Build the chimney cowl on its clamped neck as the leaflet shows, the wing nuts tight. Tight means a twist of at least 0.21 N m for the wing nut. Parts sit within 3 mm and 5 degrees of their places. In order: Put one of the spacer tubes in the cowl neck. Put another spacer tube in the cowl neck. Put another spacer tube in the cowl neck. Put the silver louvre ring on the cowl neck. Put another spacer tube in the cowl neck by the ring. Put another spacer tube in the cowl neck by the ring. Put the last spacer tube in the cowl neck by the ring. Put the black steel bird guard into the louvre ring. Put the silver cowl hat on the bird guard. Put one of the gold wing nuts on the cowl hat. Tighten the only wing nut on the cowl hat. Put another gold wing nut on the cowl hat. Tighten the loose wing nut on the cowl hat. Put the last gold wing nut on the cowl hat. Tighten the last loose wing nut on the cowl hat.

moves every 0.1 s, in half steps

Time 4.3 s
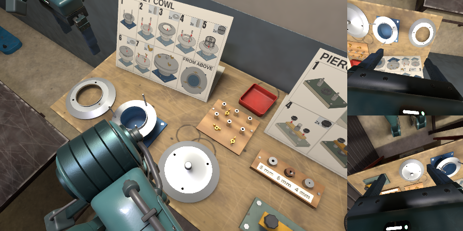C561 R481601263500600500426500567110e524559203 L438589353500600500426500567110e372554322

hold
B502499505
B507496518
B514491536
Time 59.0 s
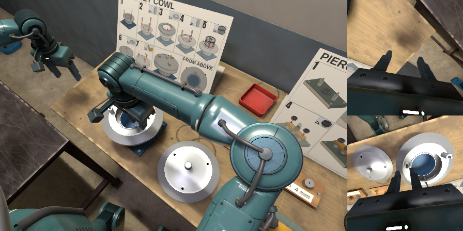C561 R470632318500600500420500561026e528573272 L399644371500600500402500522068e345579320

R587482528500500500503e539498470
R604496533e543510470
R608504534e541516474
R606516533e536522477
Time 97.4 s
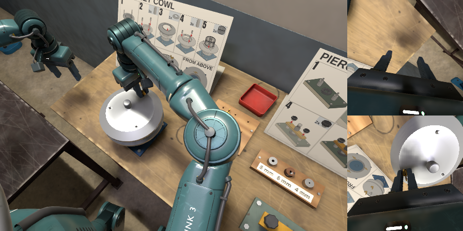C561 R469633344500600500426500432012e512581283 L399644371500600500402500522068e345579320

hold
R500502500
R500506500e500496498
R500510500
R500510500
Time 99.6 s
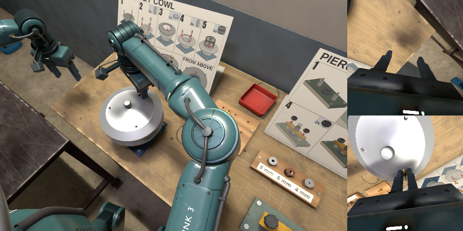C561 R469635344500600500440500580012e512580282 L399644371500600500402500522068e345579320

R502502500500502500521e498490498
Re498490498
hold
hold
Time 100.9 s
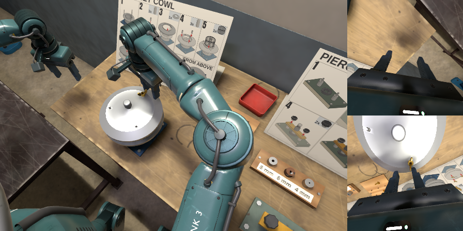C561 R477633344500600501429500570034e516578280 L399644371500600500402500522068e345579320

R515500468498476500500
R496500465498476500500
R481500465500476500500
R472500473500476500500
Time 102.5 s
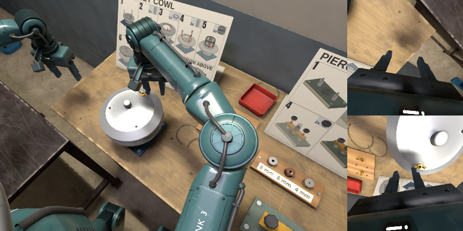C561 R479633344500600500400500509034e518581280 L399644371500600500402500522068e345579320

R488500462500476500500
R478500472500476500500
R465500488498474500500e485494506
R460500508498474500500
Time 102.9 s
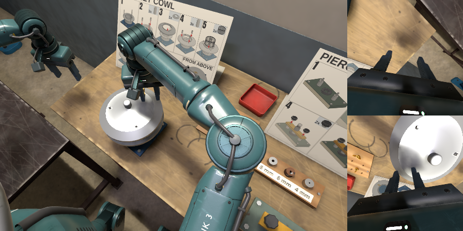C561 R475633340501600500400501491033e520580279 L399644371500600500402500522068e345579320

R465500527500476500500
R477500541500476500500
R488502551500476500500
R500502549500476500500
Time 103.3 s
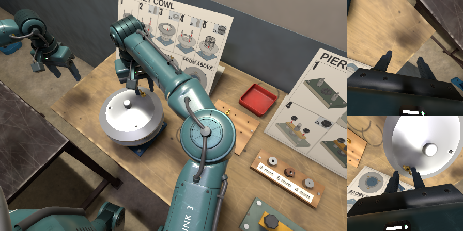C561 R470633348501600500404501474034e511582283 L399644371500600500402500522068e345579320

R521502536500476500500
R533500520502476500500
R538500500502478500500
R535500483502478500500
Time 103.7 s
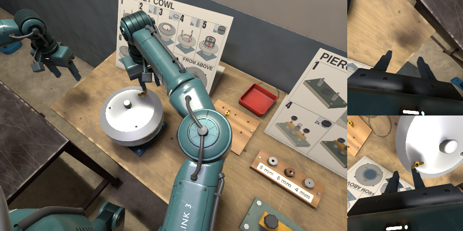C561 R476633350500600500409500458034e510584284 L399644371500600500402500522068e345579320

R529500470500476500500
R516500464500476498500e542488480
R494500465500476498500
R474500474500476500500
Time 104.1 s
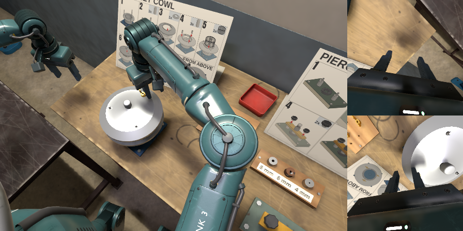C561 R478633344501600501418501443033e518582281 L399644371500600500402500522068e345579320

R461500488498476500500
R457500503498476500500
R456500519498474500500
R464500533500474502500
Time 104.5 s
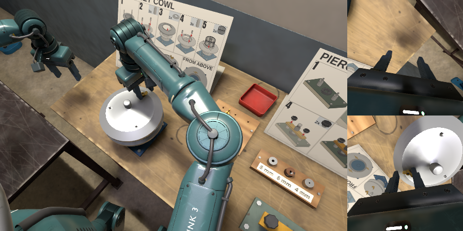C561 R470633345501600500430501429033e513583283 L399643371500600500402500522068e345579320

R477500543500476502500
R497502542500478500500
R517502535502476500500
R531500523502476500500
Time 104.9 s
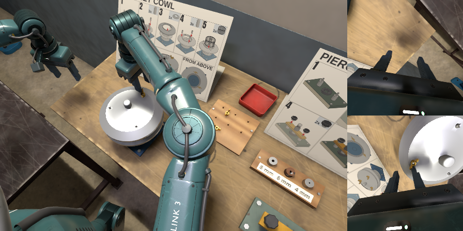C561 R470633353500600500443500418034e503585286 L399644371500600500402500522068e345579320

R540500504502478500500
R539500486502478498500
R532500475500476498500e549490484
R517500468500476500500e545488483
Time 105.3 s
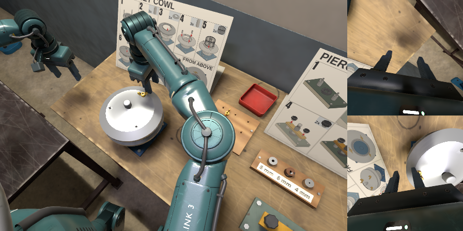C561 R477633350500600500458501409033e511585284 L399643371500600500402500522068e345579320

R496500465500476500500
R477500468500476500500
R460500483498474500500
R460500496498480500480
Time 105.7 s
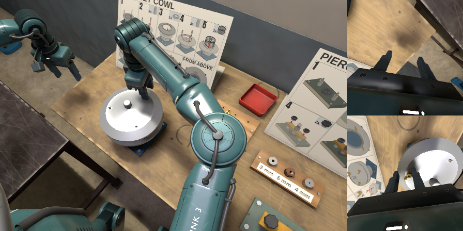C561 R472634345501600500474500403033e514584282 L399644371499600500402500522068e345579320

R474500500
R488500498
R496500497
R500500500502500500500
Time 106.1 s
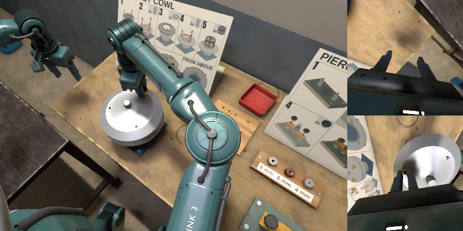C561 R469634344501600500477500403013e512584283 L399644371500600500402500522068e345579320

hold
hold
hold
R500500500500538500500
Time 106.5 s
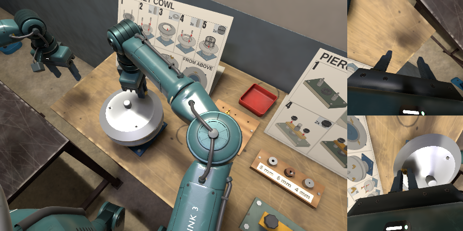C561 R469634344501600501475501403014e513584283 L399644371500600500402500522068e345579320

R500500500500574500500e498492498
R500500500500590502500
R500500500500590502500
R500500500500592500500e498492500
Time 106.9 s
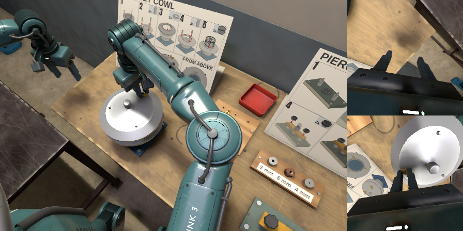C561 R469634344500600500422500437014e513583283 L399644371500600500402500522068e345579320

R502500500500592500500
R502500502500592500500
R502500502500592500500e496490497
R502500502500592500500
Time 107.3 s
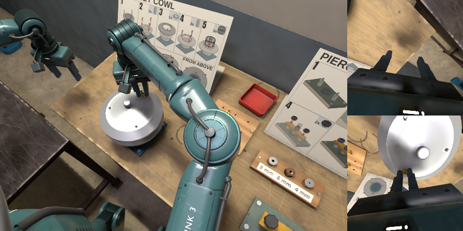C561 R469634344500600500400500498014e512581283 L399644371500600500402500522068e345579320

R502500502502592500500
R502500502502594500500e498488498
R502500502500590500500
R502500502500568500500
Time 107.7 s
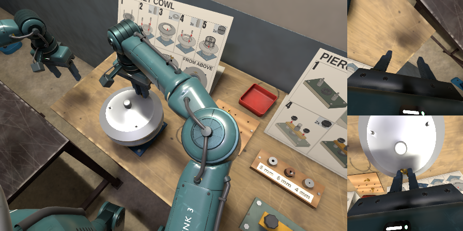C561 R469634344500600500418500557016e512579282 L399644371500600500402500522068e345579320

R502500502500548500500
R500500500500488500500
hold
hold
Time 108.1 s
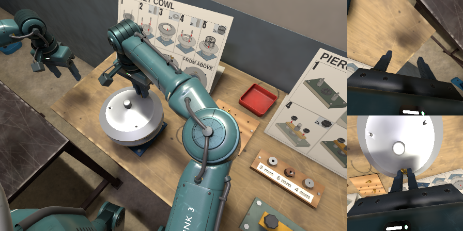C561 R469634344500600500417500556014e512580282 L399644371500600500402500522068e345579320

hold
hold
R500500500500500500512
hold
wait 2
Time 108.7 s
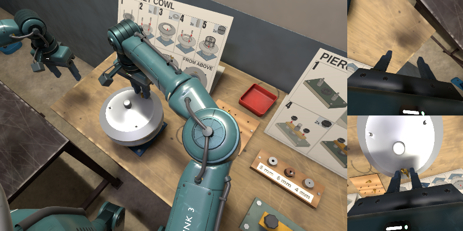C561 R469634344500600500417500556026e512580282 L399644371500600500402500522068e345579320

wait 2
R502492500
R506482499
R524472500
R547474499
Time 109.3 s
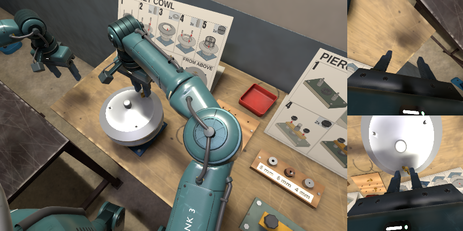C561 R471630344500600500417500555026e513578282 L399644371500600500402500522068e345579320

R573486500e539490482
R591504498500498500500e552498476
R602522498e559512475
R602538498500498500500e556522477
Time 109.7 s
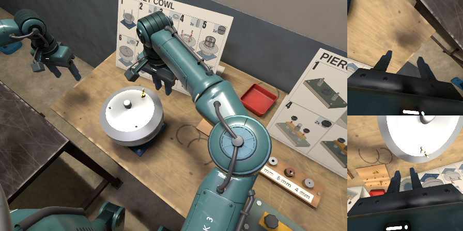C561 R489630344500600500416500555026e523578277 L399644371500600500402500522068e345579320

R599548500500498500500e550526478
R599552500e546530479
R597552499500498498500e539530482
R600554498e535530483
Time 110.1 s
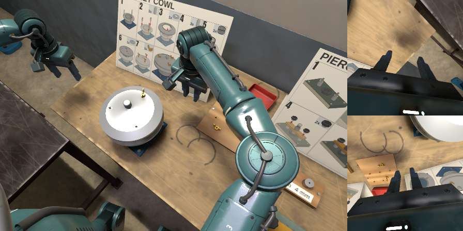C561 R509641344500600500416500554026e533584273 L399644371500600500402500522068e345579320

R598554497500496500500e531528483
R596552497
R594550497
R585546498500498498500
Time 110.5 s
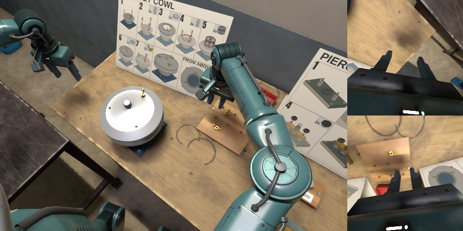C561 R529652343499600500415499552026e539591269 L399644371500600500402500522068e345579320

R563534500
R540522500
R520510501
hold
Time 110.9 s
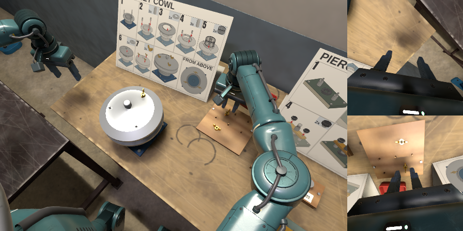C561 R539657343500600500414500551026e540595269 L399644371500600500402500522068e345579320

hold
hold
R500508500500502500500
R500520500500504500496
R500534502
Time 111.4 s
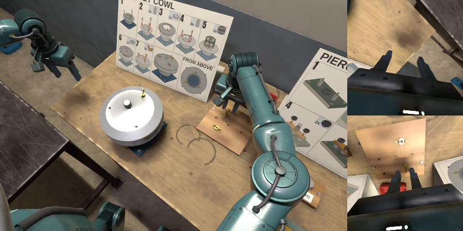C561 R539659343500600500415500553022e540596269 L399644371500600500402500522068e345579320

R500540502500502500500
R498538500
R498530500
R500518500
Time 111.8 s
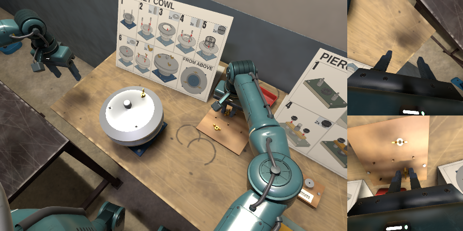C561 R539666344500600500415500553022e539600269 L399644371500600500402500522068e345579320

R500510500
hold
R500502500
hold
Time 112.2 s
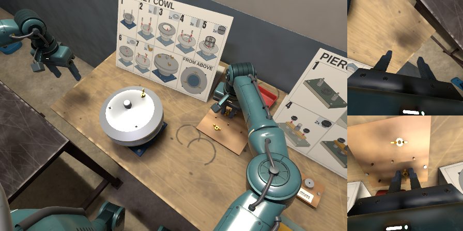C561 R539668344500600500415500553022e539600270 L399644371500600500402500522068e345579320

R500500500498500500487
hold
hold
hold
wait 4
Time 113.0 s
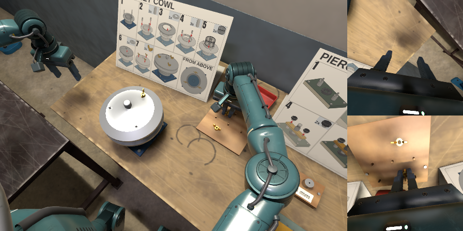C561 R539667344500600499415500553012e539600270 L399644371500600500402500522068e345579320

R500488500
R498474500e503478496 Le500500500
R484452499502496500500
R464436498500490500500
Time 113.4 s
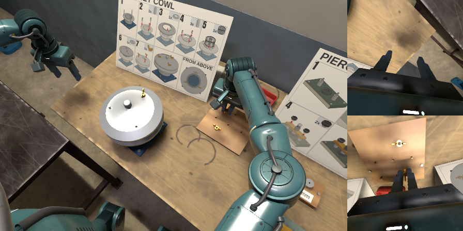C561 R537661343500600500414500552012e539597269 L399644371500600500402500522068e345579320

R438430494500484500500
R416434493500478502500
R404438491500474502500
R398440490500472500500e483460507
